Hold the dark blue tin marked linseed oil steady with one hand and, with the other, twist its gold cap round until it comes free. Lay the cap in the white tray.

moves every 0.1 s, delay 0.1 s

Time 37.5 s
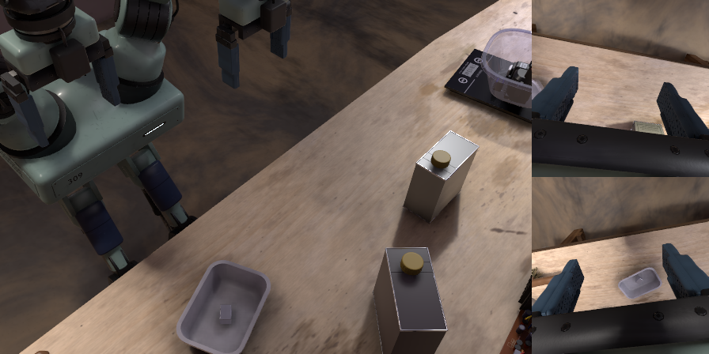C548 R443618376500600500569500572094e388582422 L498631420500600500569500572094e472588488

hold
L502502497500494504500
L504505492500486510500
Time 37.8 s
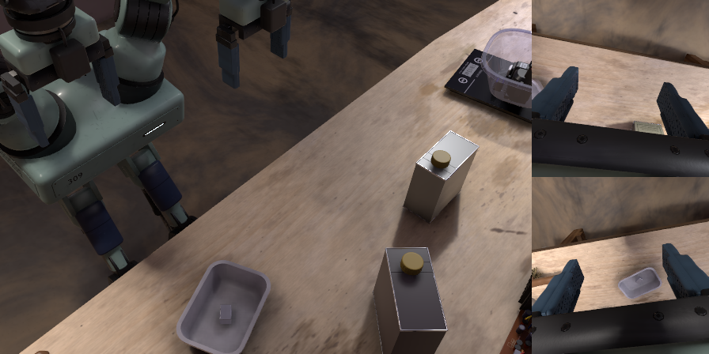C548 R443618376500600500569500572094e388582422 L498631420500600500569500572094e472588488

L508509486500475517500
L511512481501467522500
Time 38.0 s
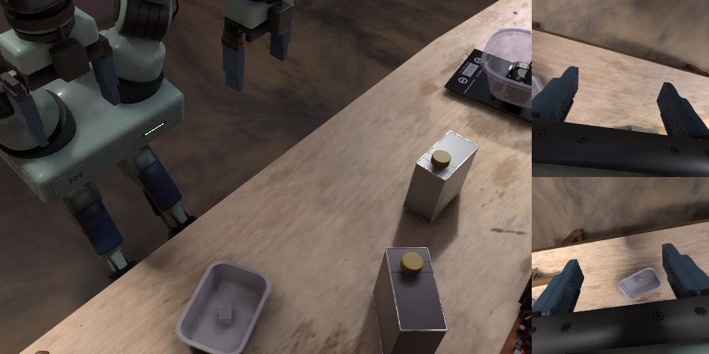C548 R443618377500600500569500572094e388582422 L499632418493600500561505579094e473589486

L513513478501461526500
L513513476501460527500
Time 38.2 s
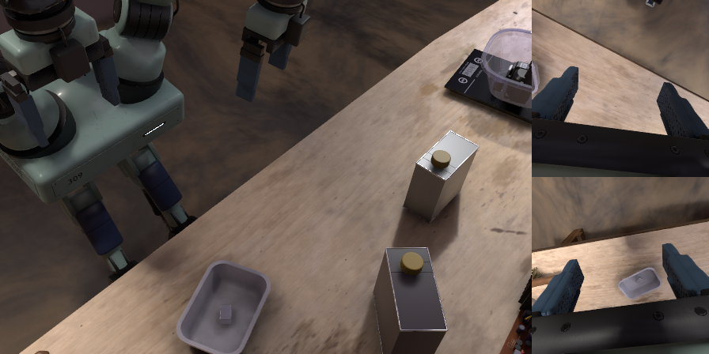C548 R443618376500600500569500572094e388582422 L501634414478598497541512591094e476593481

L514512476500459527500
L514511475500459527500
